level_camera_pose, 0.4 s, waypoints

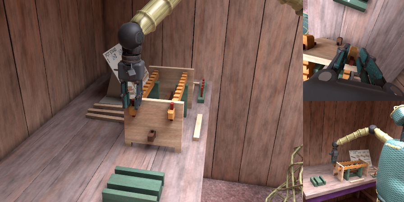R -68 415 944, -1 100 0, -98 -1 22, 30. Base. Camera 621, 0 40 92, 100 0 0
R483604486499600500402499522030 B500500500

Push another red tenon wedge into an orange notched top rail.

R483598485499600500402499522030
